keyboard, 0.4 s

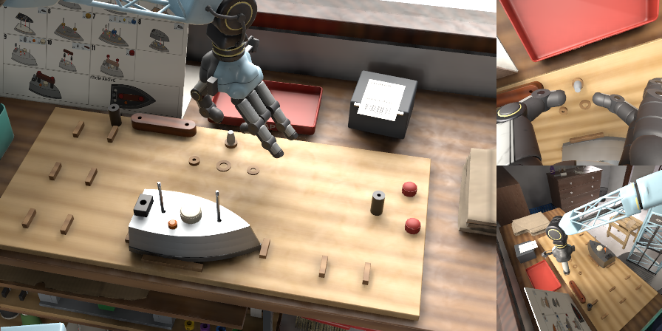R -48 1019 1135, 0 100 -1, 85 -1 -53, 42, tips 0 -34 158, 30 119 162, 0 32 160, -30 123 159. Base. Camera 1088, -1 71 71, 100 2 0

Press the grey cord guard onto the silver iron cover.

> f9 x11 thumb 0 6 0 middle 0 -5 0
